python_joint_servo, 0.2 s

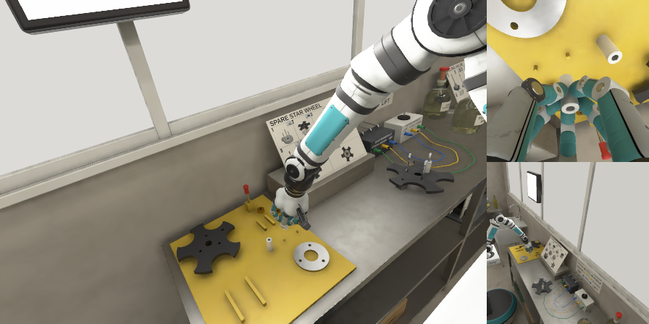R joints -7 25 120 0 16 -8, 587 67 926, 32 4 -95, 91 26 32, 14, tips 0 -14 147, 15 -5 146, 10 13 147, -9 12 147, -14 -4 147. Torso joints 701. Base. Camera 105 424 1489, 78 -39 -48, -52 -84 -16
arm.servo_j([-0.125, 0.430, 2.096, 0.001, 0.284, -0.140])
arm.gripper.move(0.014)
arm.move_thumb(0.000, -0.014, 0.147)
arm.move_index(0.015, -0.005, 0.146)
arm.move_middle(0.010, 0.013, 0.147)
arm.move_ring(-0.009, 0.012, 0.147)
arm.move_little(-0.014, -0.004, 0.147)
torso.move(0.701)
base.move(0.000, 0.000, 0.000)

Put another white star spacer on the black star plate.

arm.servo_j([-0.041, 0.383, 2.127, 0.026, 0.296, -0.168])
arm.gripper.move(0.000)
arm.move_thumb(0.000, -0.002, 0.140)
arm.move_index(0.000, 0.000, 0.137)
arm.move_middle(-0.001, 0.001, 0.138)
arm.move_ring(0.001, -0.001, 0.137)
arm.move_little(0.001, 0.000, 0.138)
